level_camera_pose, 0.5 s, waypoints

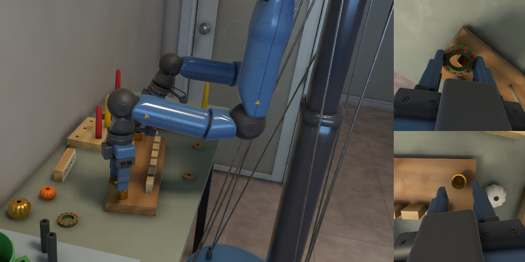R -103 709 1394, -33 94 -6, -18 0 98, 41. L -132 703 1036, -1 100 0, -44 0 90, 49. Base. Camera 803, 5 46 89, 99 -11 0
R474677598467594494482500598041 L467676509499600500456500590049 B500500500

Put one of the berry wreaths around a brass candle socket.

L468676511499600500457500590044
